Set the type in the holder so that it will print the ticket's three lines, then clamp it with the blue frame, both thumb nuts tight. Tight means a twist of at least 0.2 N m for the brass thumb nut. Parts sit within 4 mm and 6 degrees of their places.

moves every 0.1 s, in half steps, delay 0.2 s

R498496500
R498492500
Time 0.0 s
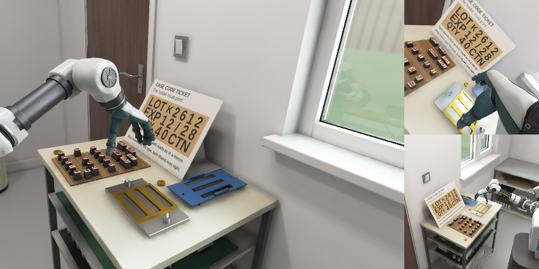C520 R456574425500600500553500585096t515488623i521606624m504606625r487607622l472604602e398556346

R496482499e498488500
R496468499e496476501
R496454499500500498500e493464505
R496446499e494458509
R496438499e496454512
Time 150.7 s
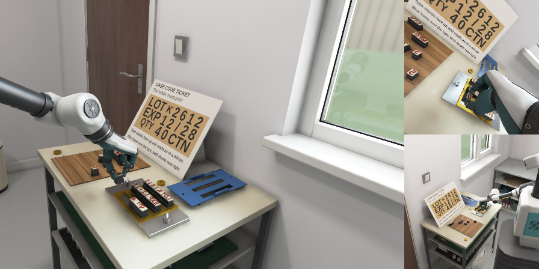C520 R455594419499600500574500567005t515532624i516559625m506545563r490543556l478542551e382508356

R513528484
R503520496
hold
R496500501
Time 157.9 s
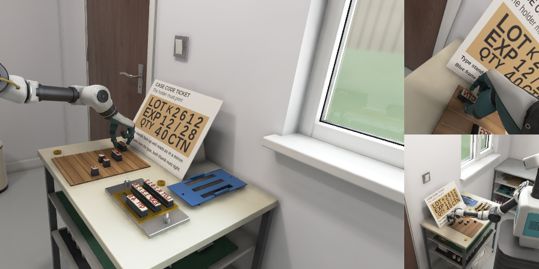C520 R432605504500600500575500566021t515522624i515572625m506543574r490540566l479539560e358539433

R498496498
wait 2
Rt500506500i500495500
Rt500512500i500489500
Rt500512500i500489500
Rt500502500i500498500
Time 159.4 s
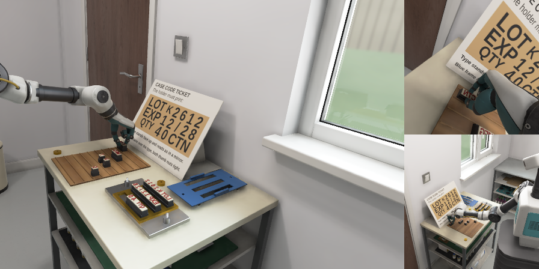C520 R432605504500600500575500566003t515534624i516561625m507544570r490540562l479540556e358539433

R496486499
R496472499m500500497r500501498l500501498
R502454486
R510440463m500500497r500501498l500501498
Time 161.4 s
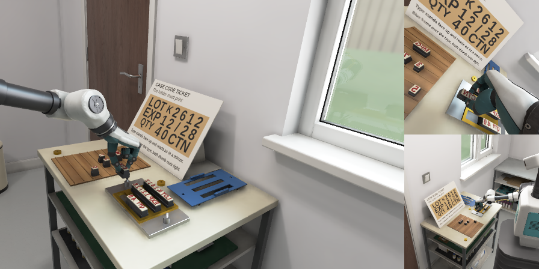C520 R453594429500600500575500566004t515534624i516561625m507545563r490543556l478542551e378519363

R513530458
R507528481
R501518496
hold
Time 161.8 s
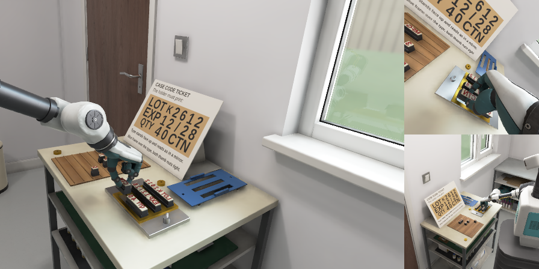C520 R457598416500600500575500567004t515534624i516561625m507545563r490543556l478542551e381512358

hold
hold
hold
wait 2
R497496504
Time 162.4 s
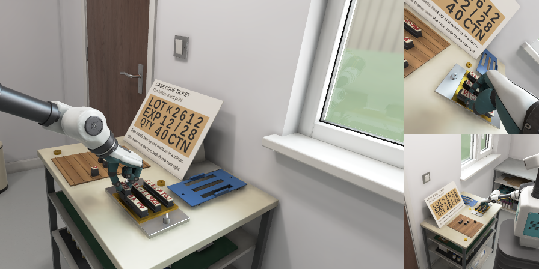C520 R457600416500600500575500567004t515534624i516561625m507545563r490543556l478542551e379515360

hold
hold
Rt501511497
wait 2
R498498498
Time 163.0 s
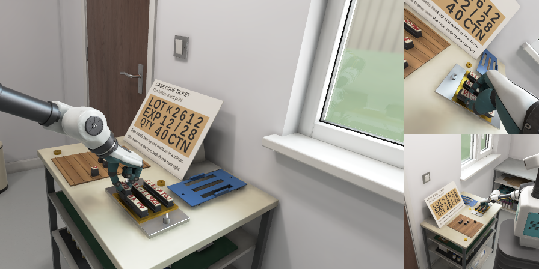C520 R457600416500600500575500567004t515534624i516561625m507545563r490543556l478542551e379515360

R501502496500502498500
R503504496
R500506498
R500506500
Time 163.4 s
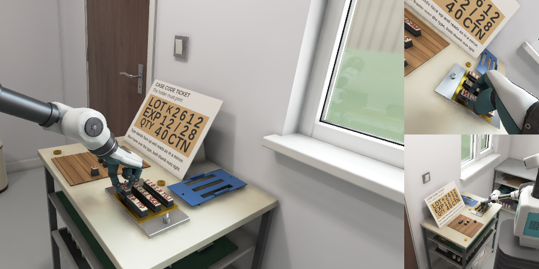C520 R458601416500600500575500566004t515533624i516560625m507545563r490543556l478542551e379515360

R498508502
R498506502
R496506501
hold
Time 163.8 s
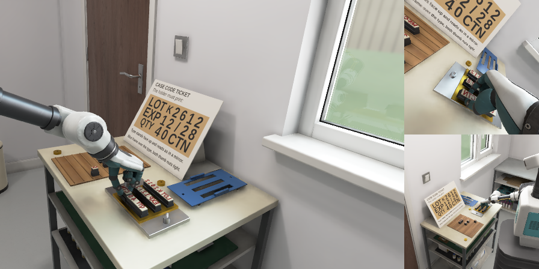C520 R458603415500600500575499566004t515534624i516560625m507545563r490543556l478542551e379518361

hold
Ri502488496
Rt501505498i501494498
Rt500499500i500501500
R496494501t500498500i500502500
R496490501t500496500i500504500
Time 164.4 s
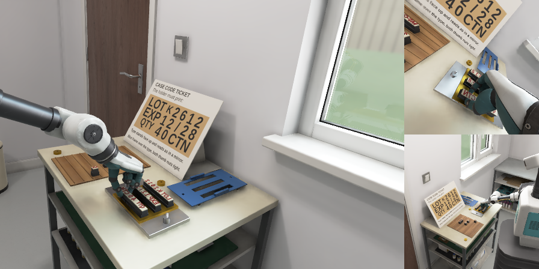C520 R458604415500600500575499566005t515533624i516561625m507545563r490543556l478542551e378519362

R498480502t500490500i500509500m500499503r500499502l500499502
R500470502i500509500m500500504r500499504l500499503
R498462502i500506500m499500507r500497505l501498506
R496458501m499500506r500499506l501499503
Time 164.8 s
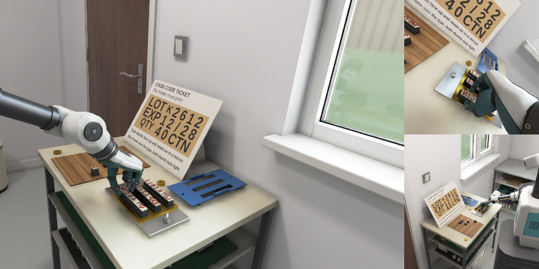C520 R458602415500600500575499566015t515526624i516568625m507544564r490542557l478542552e378518361

R496462501m500500506
R498472502m500499504r500500504l500500502
R498484502i499500500m500500502r500500502
Rm500500502r500500502
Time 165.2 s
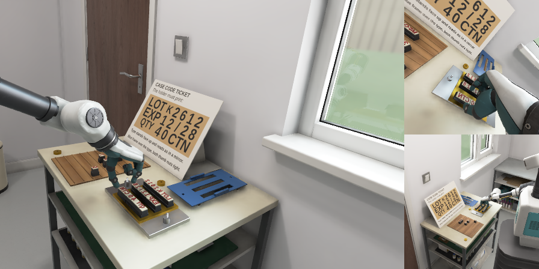C520 R458596415501600500575499566021t515522624i516572625m506544572r490540563l478540556e381510358

Rl500500502
R496496501r500500501
Rr500500501
Rt500498501i500503500m500500501
Rt500485502i500518499m499502508r500499505l501499501
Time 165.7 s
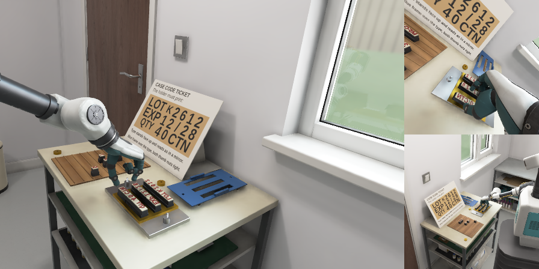C520 R458595415500600500575499566021t515522624i515572625m506544574r490540566l478540559e382508357

Rt499466498i501534495m497525534r498509529l501499516
Rt500453488i502545487m496565539r496544548l497519541
Rt499459483i506537485m498580523r494581535l492561540
Rt499473484i505525487m500560502r498580510l489583509
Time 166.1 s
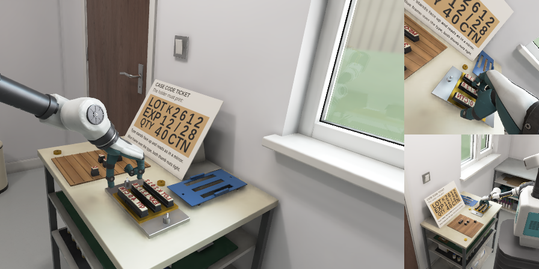C520 R458595415500600500575499566060t514500625i515596623m505553597r490542584l479538568e382508357

Rt501488490i504512492m501527493r502546493l494563488
Rm501511495r503517492l498531480
Rr502507496l500510491
Rt500499499l500505495
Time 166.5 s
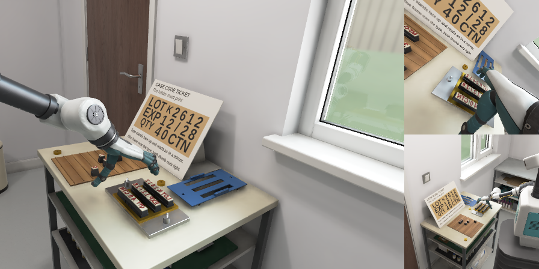C520 R458595415500600500575499566096t514465608i521629608m504625610r486625608l469618591e382508357

Rr500503498 B499498502
B497496504
B496493506
B495491507
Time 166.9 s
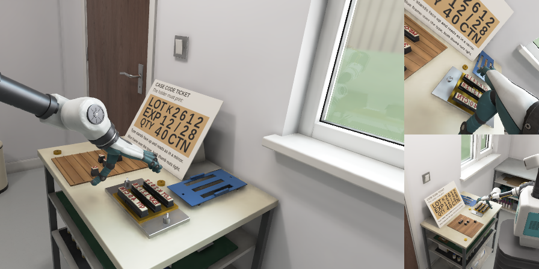C520 R458594416501600500575499566096t515464606i521630607m504630608r488630605l469625584e382508357

B494488509
B492486511
B491484514
B490482515
